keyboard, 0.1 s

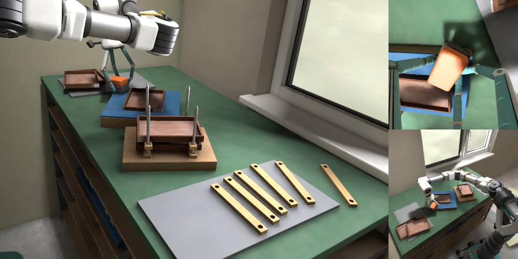R -245 431 1204, 20 97 -11, 48 0 88, 36, tips 0 -41 198, 5 15 194, -4 16 194. Base. Camera 1290, 4 44 90, 100 -8 0

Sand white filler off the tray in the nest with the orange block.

> a1 f1 s2 x15
